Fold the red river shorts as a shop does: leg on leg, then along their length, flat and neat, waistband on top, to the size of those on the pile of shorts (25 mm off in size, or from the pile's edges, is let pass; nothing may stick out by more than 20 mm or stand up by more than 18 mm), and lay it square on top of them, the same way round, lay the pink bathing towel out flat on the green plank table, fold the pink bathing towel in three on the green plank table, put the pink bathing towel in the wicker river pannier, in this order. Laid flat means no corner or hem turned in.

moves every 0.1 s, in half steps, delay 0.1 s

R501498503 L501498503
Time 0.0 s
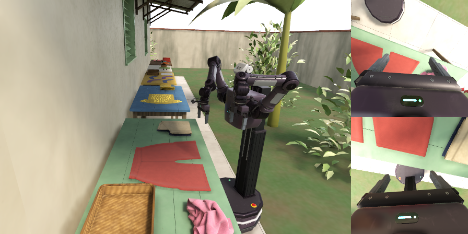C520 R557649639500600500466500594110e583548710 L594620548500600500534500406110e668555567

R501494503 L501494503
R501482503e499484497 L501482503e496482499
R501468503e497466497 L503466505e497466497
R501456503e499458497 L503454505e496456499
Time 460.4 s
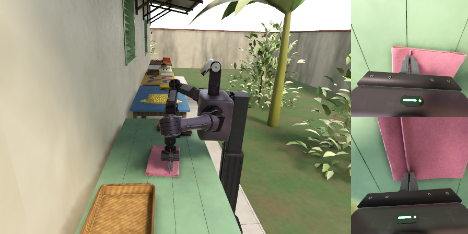C520 R501698622503600500400503503003e504594686 L498698543504600500400504503004e497594478

hold
R504498501500500500510 L504498499
R504498499500500500519 L504498499500500500518
R506498500 L506498500
R506496500500500500534 L506496500500500500534
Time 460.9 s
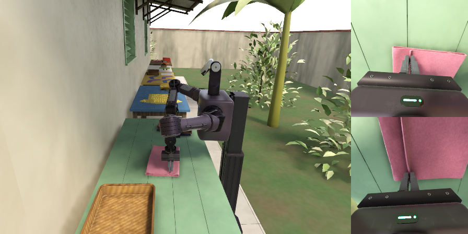C520 R501697621503600500400503503011e504594686 L499697543504600500400504503004e498594478

R506496500 L508496501
R506496500500500500521 L509496499500500500540
R508496501 L507496498500500500534
R509496499502500501508 L506496500500500500526
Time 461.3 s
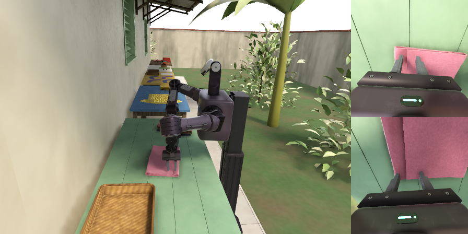C520 R503697622503600499400503503054e505594687 L500697543504600500400504503041e498594478

hold
R504498499500500500500 L504498499
hold
hold
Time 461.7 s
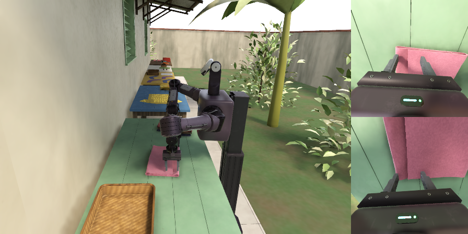C520 R504696621503600500400503503060e504593686 L501696543504600500400504503060e498594478

hold
R500492500 L502494501
R500486500500500500497 L502486501499500502500
R503478499 L503476499
R504472499 L503470499499500502497
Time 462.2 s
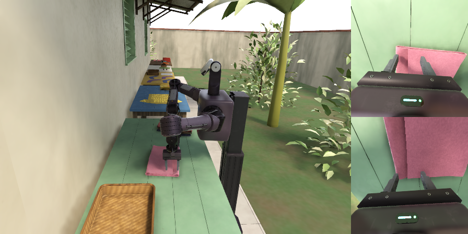C520 R503695621503600500400503503060e505593687 L501695543503600500400503503060e498593477

R503466499499500502500e509476499 L502468501
R501464498 L502466501e509476492
R503466499 L502466501502500501500e512476495
R503470499502500501500 L502468501
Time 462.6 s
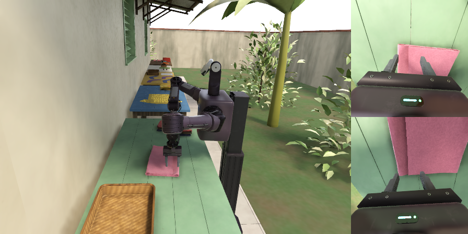C520 R503688621502600500400502503057e507588688 L501688543503600499400503503058e500589476

R503476499501500503500 L502476501499500502500
R503484499 L502484501
R502492501 L502492501
hold
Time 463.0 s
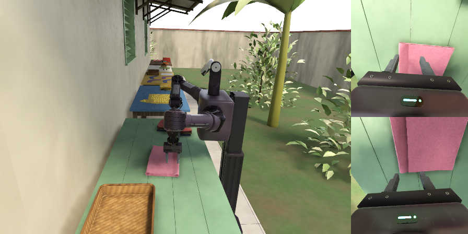C520 R504683621501600500400501503057e508585688 L501683543501600500400501503057e502586475

hold
R501504498 L502504501
R501508498 L502508501
R503514499499500502500 L502516501501500503500
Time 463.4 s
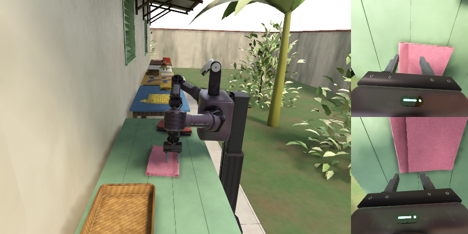C520 R504683621501600500400501503057e508585688 L501683543502600500400502503057e502586475

R503522499501500504500 L501522503501500504500
R503526497501500504500 L503524503501500504500
R501528498501500504500 L501526504501500504503
R501528498500500506500 L501528503500500506500
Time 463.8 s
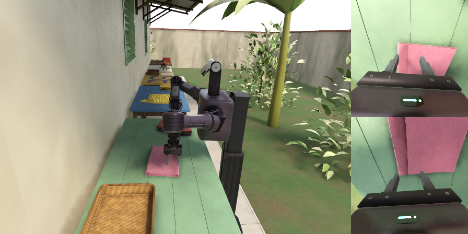C520 R504688620499600500400499503057e506588687 L501687543499600500400499503057e500589476

R501528498500500506503 L501528503
R503528499 L501528503501500504500
R502528501499500504500 L502528501501500504500
R500528500 L503528499
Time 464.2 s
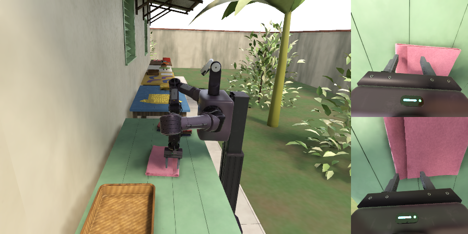C520 R503694620496600501400496503057e503592685 L501694544496600500400496503060e498593478

R502528501 L502528501499500502500e491512510
R502526501 L502526501
R502522501 L502522501
R503516499 L503518499
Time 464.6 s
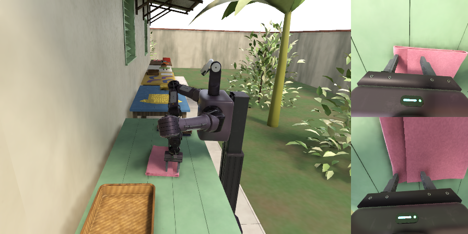C520 R503701620494600500400494503060e502596685 L501700544494600500400494503059e496596480

R503512499 L503512499
L503508499
hold
hold
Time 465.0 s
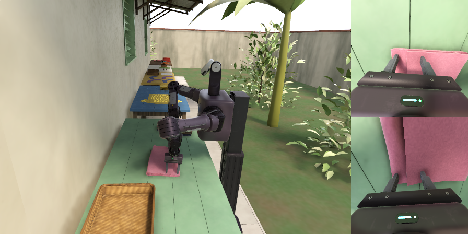C520 R503703620494600500400494503060e502597684 L501703544494600500400494503059e495598480

R503506499500500500495 L503506499500500500496
hold
hold
hold
hold
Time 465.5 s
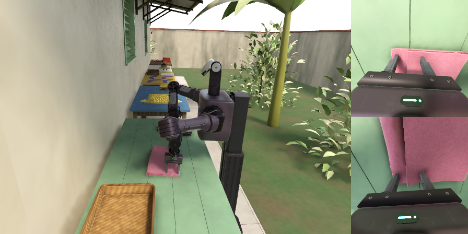C520 R503703620494600500400494503056e502598684 L501703544494600500400494503056e495598480

hold
R503506499500500500496 L503506499500500500495
R504506499 L504506499
R506506500500500500495 L504506499500500500495
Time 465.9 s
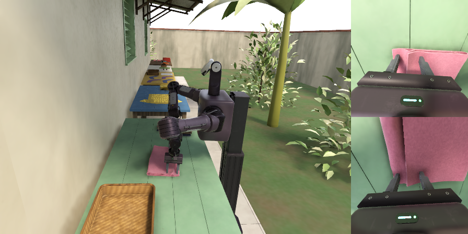C520 R503703620494600500400494503053e502598684 L501703544494600500400494503052e495598480

R506506500 L507506498
R508506501500500500495 L509506499500500500495
L509506499
R508506501501500498495 L509506499498500499495
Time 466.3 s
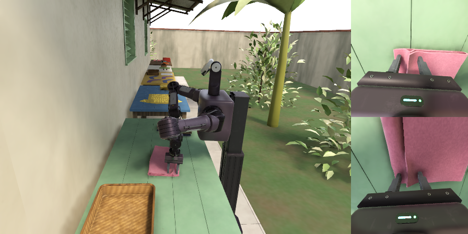C520 R504703620493600500400493503045e502598684 L501703544494600500400494503044e495598480

R511506499 L509506499
R510506501501500498495 L509506499501500498495
R511506499 L511506499
R510506501501500498494 L511506499501500498495
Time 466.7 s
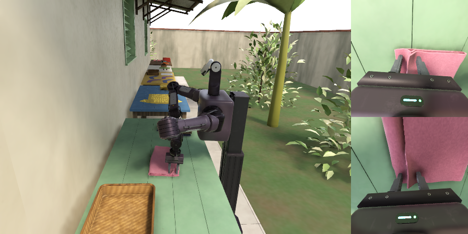C520 R504703620494600500400494503037e501598684 L502703544494600500400494503037e495598480

R512506502 L511506497
R510506501 L511506499
R512506502 L511506499
hold
